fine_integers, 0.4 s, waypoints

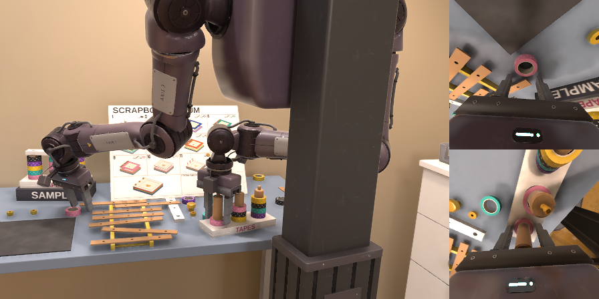R 287 39 40, 0 0 -100, -88 -47 0, 51. L 546 352 18, 22 -27 -94, 79 62 1, 50. Base. Camera -691 471 472, 89 -40 -23, -41 -91 4
28708,3895,4047,-26975,16097,-38,5085,54617,35185,1796,12296,25314,-2070,5040,0,0,0

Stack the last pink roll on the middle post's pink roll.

28694,3904,4050,-26972,16094,-47,5085,52663,37796,1738,12297,25317,-2070,5040,3,1,-2
